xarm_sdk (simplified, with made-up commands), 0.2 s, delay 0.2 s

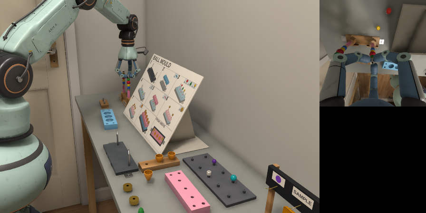R 443 427 140, -1 0 -100, -42 -91 0, 13, tips 0 -15 131, 13 3 132, -11 10 132. Base. Camera 82 -896 514, 34 87 -35, 93 -36 1
arm.set_servo_cartesian([443.0, 426.8, 140.5, 179.9, 0.5, -25.1])
arm.set_gripper_position(76)
arm.move_thumb(0.0, -14.5, 130.9)
arm.move_index(13.3, 2.9, 131.6)
arm.move_middle(-10.7, 10.4, 131.7)
base.move(0.0, 0.0, 0.0)

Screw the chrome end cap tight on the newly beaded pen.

arm.set_servo_cartesian([442.9, 426.8, 142.3, 179.9, 0.4, -25.1])
arm.set_gripper_position(147)
arm.move_thumb(0.0, -20.1, 132.0)
arm.move_index(17.7, 9.7, 132.6)
arm.move_middle(-17.2, 9.7, 132.7)
base.move(0.0, -0.1, 0.0)
